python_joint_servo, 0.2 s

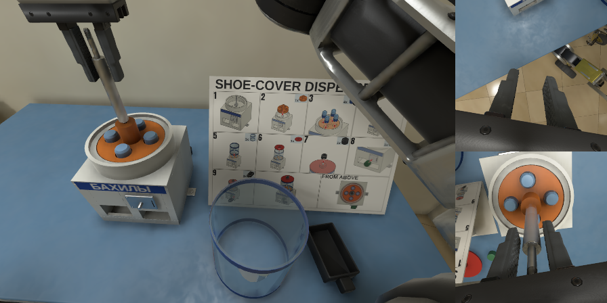R joints 112 -4 -87 51 -73 104 -104, 488 43 318, 0 0 -100, 32 95 0, 28. L joints 132 61 -97 117 -57 98 -4, 340 218 332, 8 -15 -98, -89 -46 0, 30. Torso joints 301. Base. Head -20 44. Camera 117 -28 458, 67 -25 -70, -34 -94 0
right.servo_j([1.962, -0.071, -1.525, 0.883, -1.272, 1.823, -1.815])
right.gripper.move(0.028)
left.servo_j([2.309, 1.072, -1.689, 2.037, -0.995, 1.702, -0.063])
left.gripper.move(0.030)
torso.move(0.301)
base.move(0.000, 0.000, 0.000)
head.move(-0.350, 0.769)

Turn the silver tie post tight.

right.servo_j([1.962, -0.071, -1.525, 0.884, -1.271, 1.823, -1.816])
right.gripper.move(0.003)
